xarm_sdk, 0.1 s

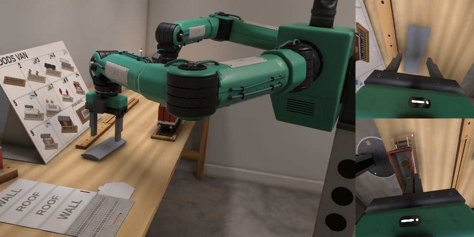R 487 204 119, 0 -1 -100, 95 30 0, 2. L 522 478 51, 0 0 -100, -99 -13 0, 69. Base. Camera -123 1309 463, 42 -85 -32, -88 -47 8
right.set_servo_cartesian([486.9, 203.6, 119.0, -179.8, 0.3, 107.5])
right.set_gripper_position(14)
left.set_servo_cartesian([522.4, 477.6, 50.6, -179.9, 0.0, -82.7])
left.set_gripper_position(533)
base.move(0.0, 0.0, 0.0)

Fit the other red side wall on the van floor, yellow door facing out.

right.set_servo_cartesian([486.3, 203.1, 113.8, -179.8, 0.3, 107.5])
right.set_gripper_position(3)
